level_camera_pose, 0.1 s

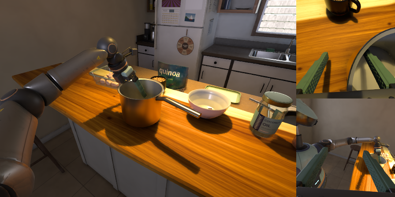R 263 10 69, -95 8 30, 30 -6 95, 80. L -51 319 578, 36 89 28, 74 -10 -66, 80. Camera 1450, 0 52 85, 100 0 0
R566502267405508530530494595080 L487580394536589528574490434080

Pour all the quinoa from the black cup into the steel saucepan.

L497580396527590533587491452080
